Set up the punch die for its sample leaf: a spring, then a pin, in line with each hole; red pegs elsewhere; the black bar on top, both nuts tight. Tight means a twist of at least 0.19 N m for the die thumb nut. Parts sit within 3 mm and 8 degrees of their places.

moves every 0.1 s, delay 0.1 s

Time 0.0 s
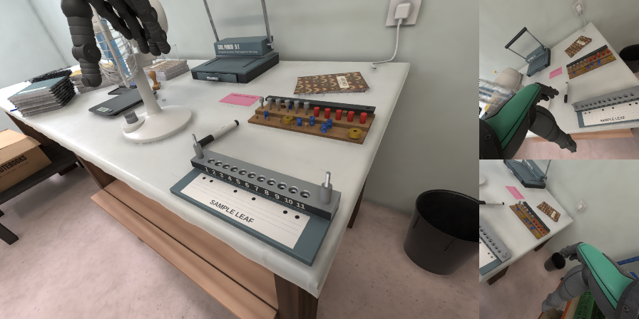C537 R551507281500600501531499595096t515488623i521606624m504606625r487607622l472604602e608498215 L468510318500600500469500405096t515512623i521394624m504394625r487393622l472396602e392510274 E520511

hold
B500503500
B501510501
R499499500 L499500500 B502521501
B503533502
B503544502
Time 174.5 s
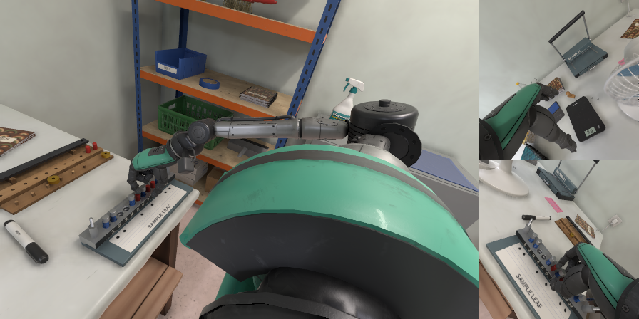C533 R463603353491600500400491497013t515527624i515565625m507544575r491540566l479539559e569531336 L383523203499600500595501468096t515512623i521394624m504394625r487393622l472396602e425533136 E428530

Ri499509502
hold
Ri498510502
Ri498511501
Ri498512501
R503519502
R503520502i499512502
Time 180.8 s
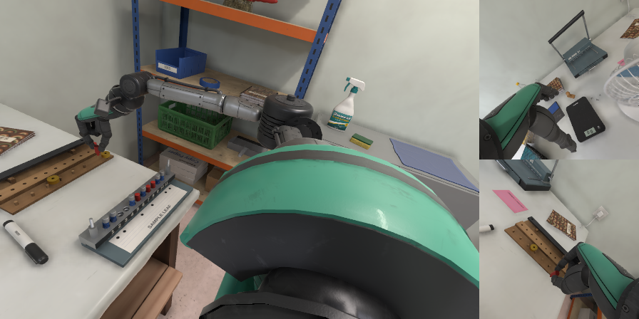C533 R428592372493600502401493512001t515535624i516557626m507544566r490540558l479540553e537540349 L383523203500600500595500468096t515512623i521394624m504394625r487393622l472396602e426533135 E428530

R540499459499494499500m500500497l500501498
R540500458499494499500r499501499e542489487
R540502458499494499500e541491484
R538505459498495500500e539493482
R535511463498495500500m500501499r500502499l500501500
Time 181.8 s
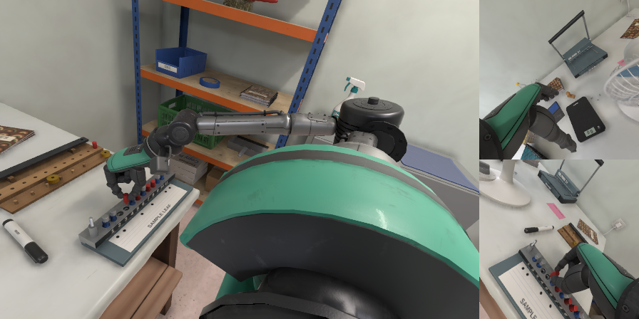C533 R456600342494600500400494498001t515535624i516557626m507545563r490543556l478542551e565532338 L383523203500600500595500468096t515512623i521394624m504394625r487393622l472396602e426533135 E428530

hold
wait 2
R500500500
hold
R500501500
R499503500
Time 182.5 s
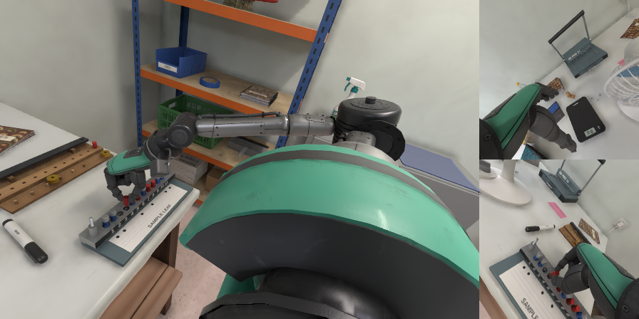C533 R456600342494600499400494498001t515535624i516557626m507545563r490543556l478542551e564532338 L383523203500600500595500468096t515512623i521394624m504394625r487393622l472396602e426533135 E428530

R499504500
R499505500
R500504500
R500504500
R500504500
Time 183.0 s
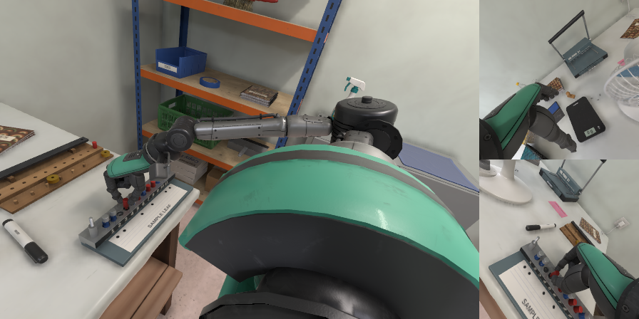C533 R456603342494600499400494498001t515535624i516557626m507545563r490543556l478542551e564532339 L383523203500600500595500468096t515512623i521394624m504394625r487393622l472396602e426533135 E428530

R500505500
R501505500
R501505500
R501504500
hold
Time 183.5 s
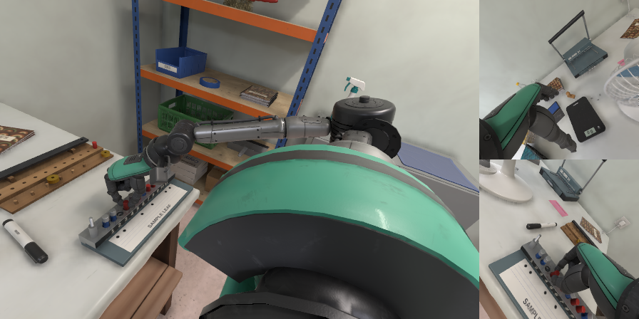C533 R456605342494600499400494498001t515535624i516557626m507545563r490543556l478542551e563532339 L383523203500600500595501468096t515512623i521394624m504394625r487393622l472396602e426533135 E428530

R500500500
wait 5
Rt501508498
Rt501504499i501496499
R500500500500499500500t500499500i500501500
hold
R500500500500500500500t500498500i500501500
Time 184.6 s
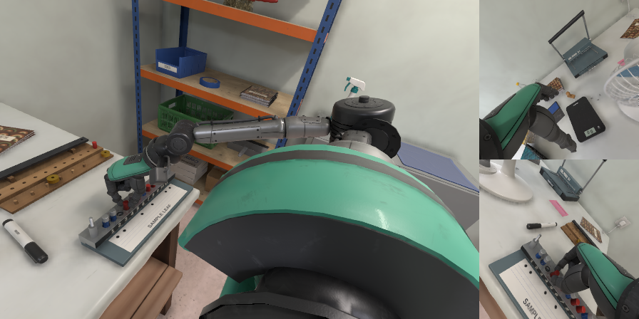C533 R456604342494600499400494497003t515534624i516558626m507545563r490543556l478542551e563532339 L383523203500600500595500468096t515512623i521394624m504394625r487393622l472396602e426533135 E428530

R500499500500501500500t500498500i500502500
R500498500t500497500i499504500
R500494500t500493500i499509500m500501503r500500503l500500502
R500491500t500495500i499507500m500499506r500497506l501498505
R500488500m500497506r500499504l500499503
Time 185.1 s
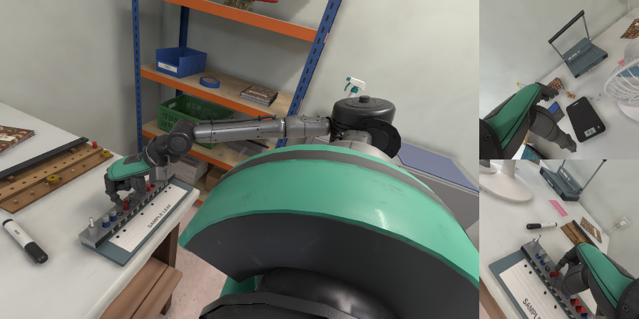C533 R456603342494600500400494498012t515528624i515565626m507546565r490543558l478542552e563532339 L383523203500600500595500468096t515512623i521394624m504394625r487393622l472396602e426533135 E428530

R502489500m499499506r500498504l501498505
R511492501m499501504r500498503
R520497502m500501503r500498503
R517501502m500500502r500500502l500500502
R508505501m500500502
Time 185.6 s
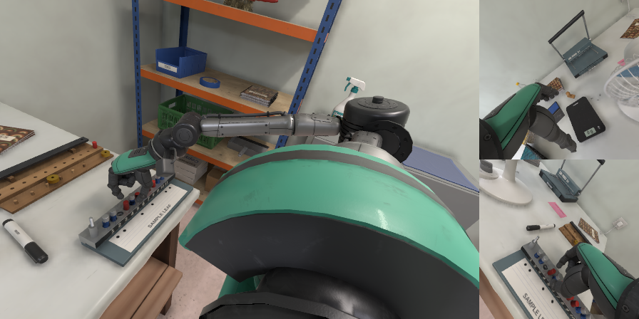C533 R461600343494600500400494497014t515526624i515568626m506544572r490539564l479539558e569530335 L383523203500600500595500468096t515512623i521394624m504394625r487393622l472396602e426533135 E428530

R501509500m500500502r500501501
R500512500r500500501
R501514500r500500501
R502515500
R502514500
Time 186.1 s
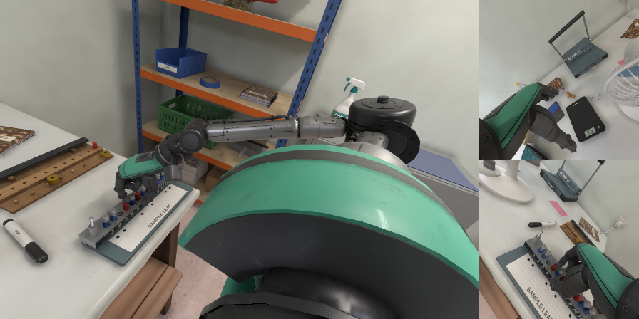C533 R461603343492600500400492497013t515526624i515566625m507544574r490540566l478539560e568530336 L383523203499600500595501468096t515512623i521394624m504394625r487393622l472396602e426533136 E428530

hold
Ri500503501
Ri500504501
hold
R502509501i500505502
R501503500
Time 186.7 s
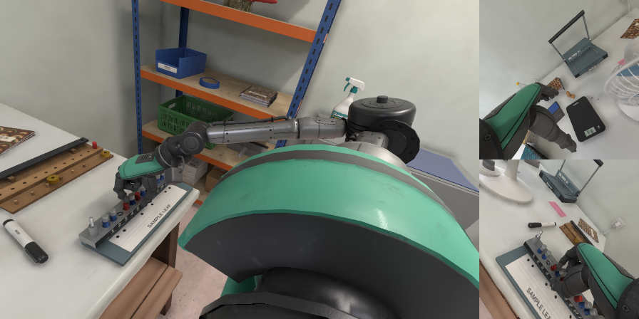C533 R460603344491600500400491497013t515526624i515565624m507544574r490540566l478539560e568530336 L383523203499600500595501468096t515512623i521394624m504394625r487393622l472396602e426533136 E428530

R500499500i500505502
R499496500
R497491502
R495484505500501500500i499500500
R488483514500503500500i500498499
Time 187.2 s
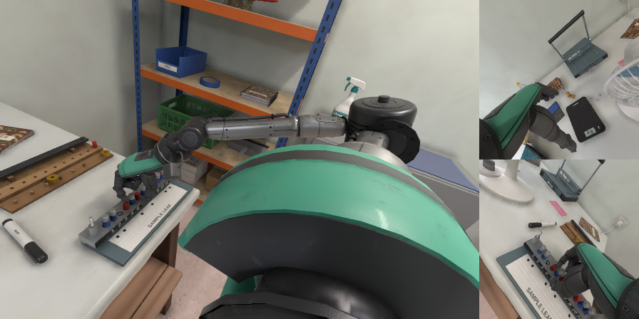C533 R461600343494600500400494497016t515526624i515570626m507544574r490540566l478539560e568530336 L383523203500600500595500468096t515512623i521394624m504394625r487393622l472396602e426533135 E428530

R477486526500506500500i500497499
R467493536500507499500
R463497540501508500500
R462500541501508500500
R463500541501508500500
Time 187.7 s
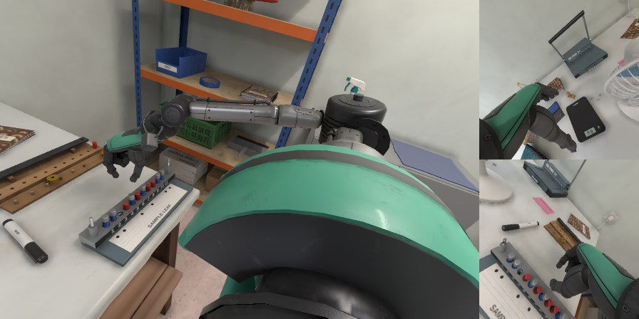C533 R447595358494600500401494508014t515526624i515567625m507544574r490540566l478539560e554534344 L383523203500600500595500468096t515512623i521394624m504394625r487393622l472396602e426533135 E428530

R462500541501508500500
R462500541501508500500
R462500542501508500500
R463500542501508501500
R463501542501508501500e452510504
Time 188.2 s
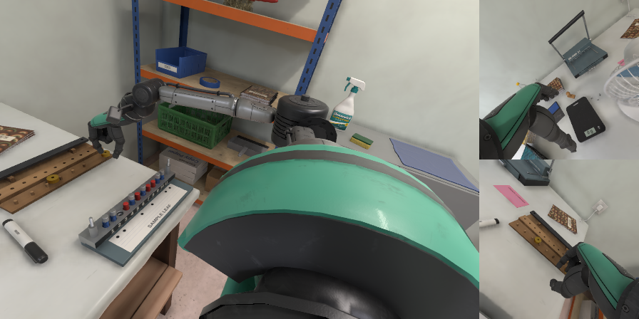C533 R428595379495600500402495521014t515526624i515567625m507544574r490540566l478539560e533542350 L383523203499600500595501468096t515512623i521394624m504394625r487393622l472396602e426533135 E428530

R463503541502508500500e450508500
R464505540502508500500e446508497
R467511536502507500500e448510492
R476515527502505501500e458509492
R486517516502504501500
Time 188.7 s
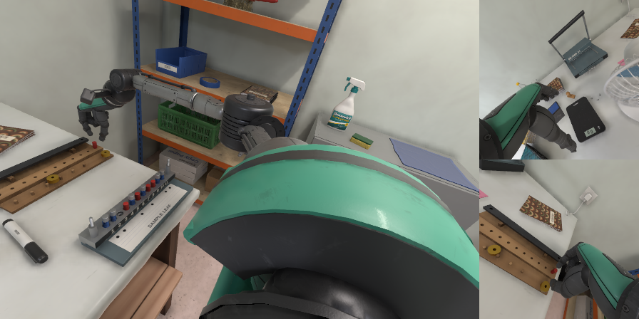C533 R411598398495600501406495533014t515526624i515567625m507544574r490540566l478539560e507546348 L383523203499600500595501468096t515512623i521394624m504394625r487393622l472396602e426533135 E428530

R496514507
R500509502501501500500
hold
R500501501
hold
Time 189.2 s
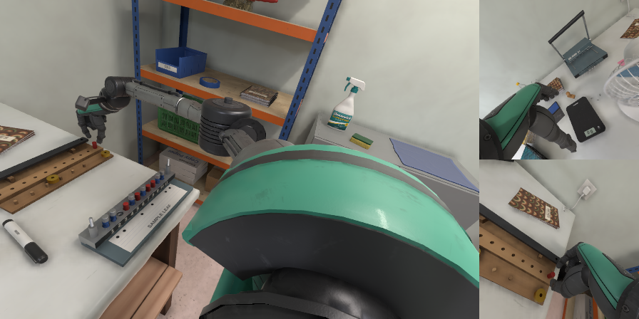C533 R408604400494600502407494536014t515526624i515567625m507544574r490540566l478539560e504548347 L383523203500600500595500468096t515512623i521394624m504394625r487393622l472396602e426533135 E428530

hold
hold
R500506499t500505500i500495500
R500512499
R500512499t500505500i500495500
R500507500t500504500i500495500
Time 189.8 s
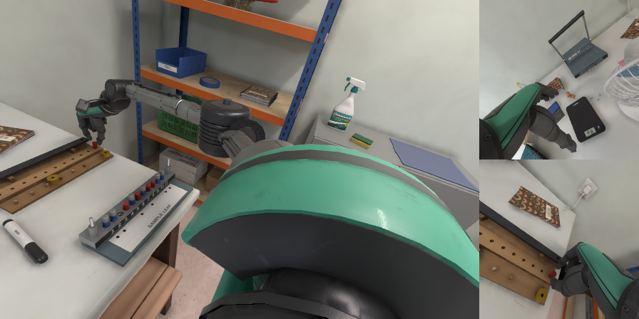C533 R408607400494600502407494536008t515531624i515563626m507544574r490540566l478539560e504550347 L383523203500600500595500468096t515512623i521394624m504394625r487393622l472396602e426533135 E428530

Rt500504500i501495500
Rt500504500i501494500
Rt500504500i501494500
R500498500t500503499i500497499
R500489500t501507498i501493497m500500498r500501498l501500498
